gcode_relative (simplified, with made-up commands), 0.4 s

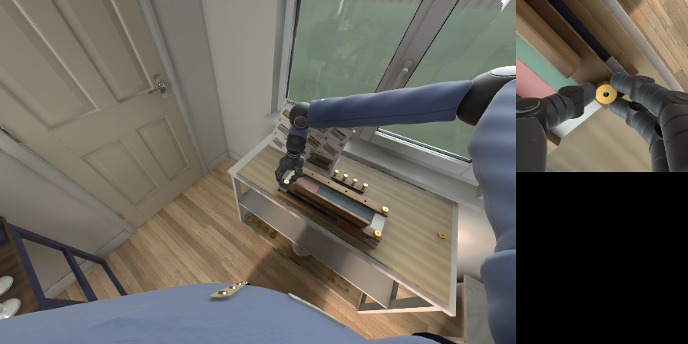R 673 -8 830, 0 1 -100, -34 94 1, 14, tips 0 -18 176, 15 19 178, -15 19 178. Base. Camera 132 14 1515, 63 15 -76, 23 -97 0

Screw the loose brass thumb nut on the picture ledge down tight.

G91 G1 X-0.5 Y0.6 Z-0.1 A-0.3 B0.0 C4.5 S18.5
M100 (thumb) 0.0 -12.0 4.4
M100 (index) 0.0 10.2 3.1
M100 (middle) 0.0 14.3 3.4
